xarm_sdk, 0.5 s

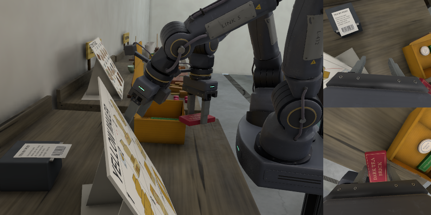R 321 147 107, -1 0 -100, 66 -75 -1, 55. L 471 324 151, 46 -16 -87, -25 -97 5, 67. Base. Camera 284 1014 394, 16 -94 -29, -98 -18 5
right.set_servo_cartesian([320.6, 146.7, 107.2, -179.6, 0.3, 41.2])
right.set_gripper_position(422)
left.set_servo_cartesian([470.8, 323.7, 151.2, 176.8, -28.9, -13.1])
left.set_gripper_position(515)
base.move(0.0, 0.0, 0.0)

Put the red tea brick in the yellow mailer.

right.set_servo_cartesian([390.3, 104.4, 122.0, -180.1, 0.3, 19.9])
right.set_gripper_position(390)
left.set_servo_cartesian([470.8, 323.8, 151.1, 176.8, -28.8, -13.1])
base.move(-0.2, 0.0, 0.0)
